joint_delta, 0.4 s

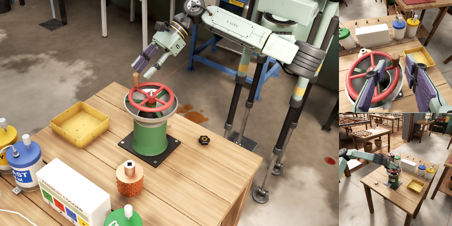R joints -38 109 70 118 113 78 -71, 761 -225 279, 76 -22 -61, -28 -96 0, 42. Torso joints 618. Base. Camera 1479 342 902, -63 -41 -66, -58 81 6

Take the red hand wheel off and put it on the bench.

R522481542468536473507500 B500500500
